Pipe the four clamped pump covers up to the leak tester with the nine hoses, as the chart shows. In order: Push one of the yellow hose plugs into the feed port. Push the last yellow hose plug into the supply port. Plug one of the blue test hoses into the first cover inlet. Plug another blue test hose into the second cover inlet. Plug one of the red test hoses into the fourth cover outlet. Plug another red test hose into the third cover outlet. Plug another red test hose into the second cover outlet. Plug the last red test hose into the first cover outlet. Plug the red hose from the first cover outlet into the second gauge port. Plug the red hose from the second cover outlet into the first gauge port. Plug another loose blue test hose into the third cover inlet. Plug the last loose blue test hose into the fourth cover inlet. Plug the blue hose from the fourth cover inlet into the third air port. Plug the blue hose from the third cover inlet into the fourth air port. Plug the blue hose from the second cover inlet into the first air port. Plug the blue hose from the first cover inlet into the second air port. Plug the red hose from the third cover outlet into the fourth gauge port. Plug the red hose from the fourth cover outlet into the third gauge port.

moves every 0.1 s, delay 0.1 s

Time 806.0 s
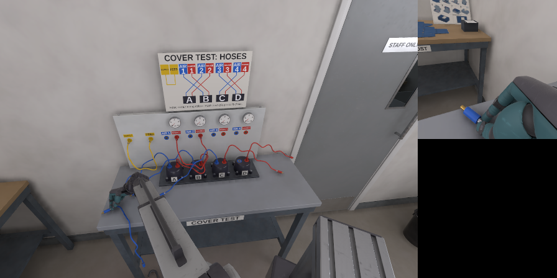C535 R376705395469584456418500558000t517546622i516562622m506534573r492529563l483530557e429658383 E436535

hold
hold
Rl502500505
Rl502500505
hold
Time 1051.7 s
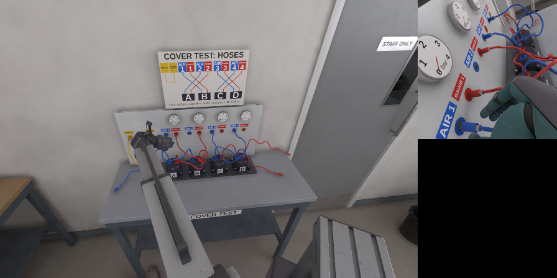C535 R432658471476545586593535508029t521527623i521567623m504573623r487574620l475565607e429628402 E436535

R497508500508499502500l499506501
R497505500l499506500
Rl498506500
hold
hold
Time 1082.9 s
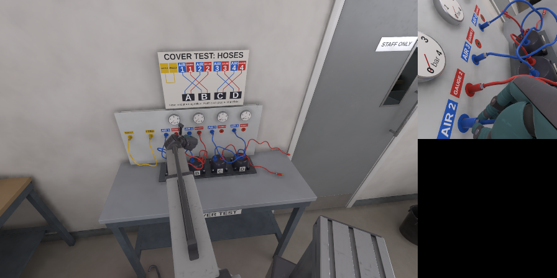C535 R467654482473534590589545510010t522540622i522557622m504573623r487574620l473576608e461627409 E436535

hold
R498502510
hold
hold
Rt500507497
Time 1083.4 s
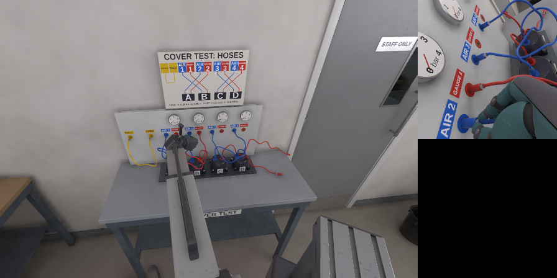C535 R467654482472534590589545510010t522541622i522557622m504573623r487574620l473576608e461627409 E436535

Rt499511495
Rt499515492
Rt499520490
Rt498526487
Rt502510495i499499500
Rt506493497i500510502
Rt509487496i499510502
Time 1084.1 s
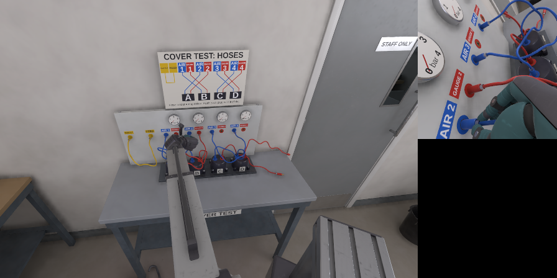C535 R467654482473534590589545510011t522538621i522555621m504573623r487574620l473576608e461627409 E436535

Rt512487495i500510501
Rt502486501i501510501
R500499501t494496504i501510501
Rt491500505i500503500
Rt493503503i499498499
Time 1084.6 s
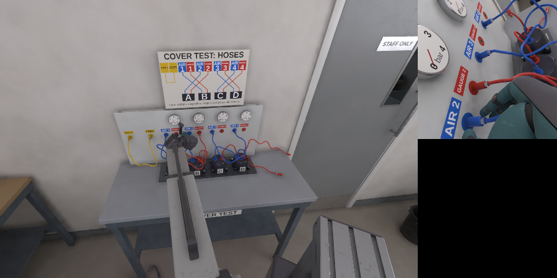C535 R467654483472534590589545511034t529523619i522571624m504573623r487574620l472576608e461627409 E436535

Ri499495499
Rt498501501
hold
hold
hold
R503494494
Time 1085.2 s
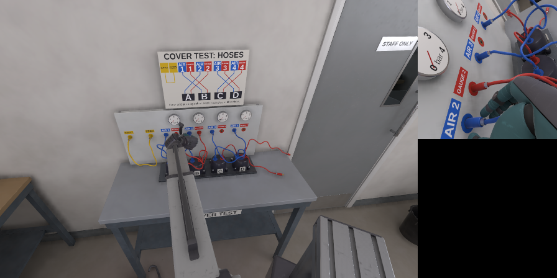C535 R467654483472534590589545511030t522526622i522568623m504573623r487574620l472576608e461627409 E436535

R507487487498499500500
R511479483493497499500
R513476484488495498500
R513475485486493498500
R511479488487493498500
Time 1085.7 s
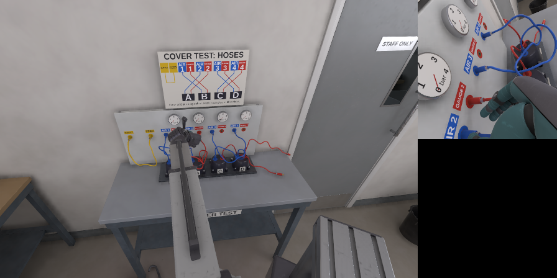C535 R472646476468544584589545510030t522526622i522568623m504573623r487574620l473576608e466617405 E436535

R505487493492495499500
R501495498
hold
hold
R500495495503496503500t493502500i493503500m502465470r503463474l505475494
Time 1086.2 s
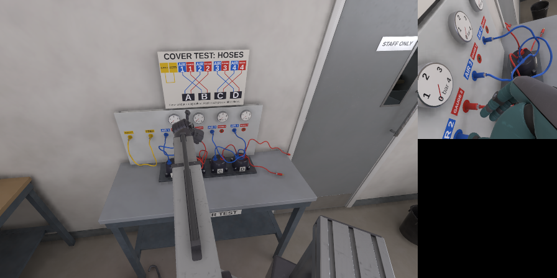C535 R474641473464553577589545511030t522526622i522568623m504573623r487574620l473576608e471608405 E436535

R501489490507491506500i493502500m502463464r504457458l509459474
R504482483513487509500i495501500l509461463
R508480480517486511500i498497500
R518485479522488512500t500505498i500496499
R530493484525493512500t501517494i502483497m500498496r500499496l502499493
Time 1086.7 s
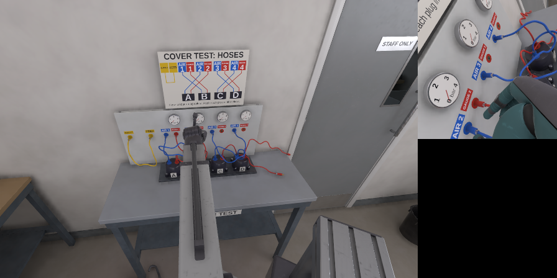C535 R476633466443530577577552537010t515528622i515569623m506537587r491531577l481532574e482608393 E436535

R540500500527500510500t500499500i500499500m501500500r500500501l501500499
R542503514526506507500t500495501m500500501r500500501l501501500
R528504514516506504500
R511502506t500496501
R501501501501501500500l501500500
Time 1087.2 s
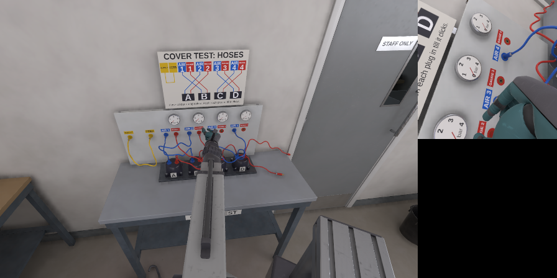C535 R493632468443492582572544554008t515529622i515566623m506536587r491531578l481532571e499626386 E436535

R499500500
hold
R498500500
R499500500
R503500501502502500500
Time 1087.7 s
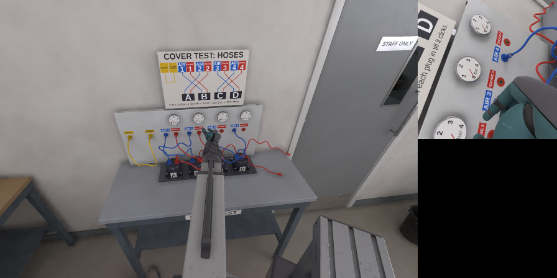C535 R494632468444492582572543554008t515528622i515567623m506536587r491531578l481532571e499626386 E436535

R512499504508506500500
R521498505513509499500
R524499503514510499500
R518500500510508499500
R509500499505504499500
